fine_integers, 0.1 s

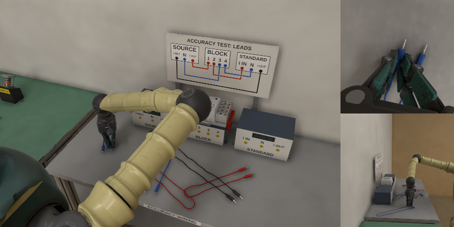R 638 108 26, 0 0 -100, -53 85 0, 11. Base. Camera -143 -604 975, 71 35 -61, 42 -91 -4
63784,10821,2559,-8589,30216,58,1136,0,0,0

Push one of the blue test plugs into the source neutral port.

63949,10560,4839,-7796,30431,62,0,22,0,0
